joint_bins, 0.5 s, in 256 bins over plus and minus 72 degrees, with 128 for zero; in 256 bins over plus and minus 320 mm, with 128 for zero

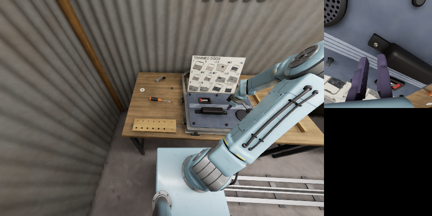R joints 51 35 20 115 -31 38 -69, 431 -268 142, 0 0 -100, -68 73 0, 16. Torso joints 564. Base. Head 0 55. Camera 12 185 741, 57 0 -82, 0 -100 0

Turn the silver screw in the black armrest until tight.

145 135 150 128 102 134 47 55 128 128 128 128 128 128
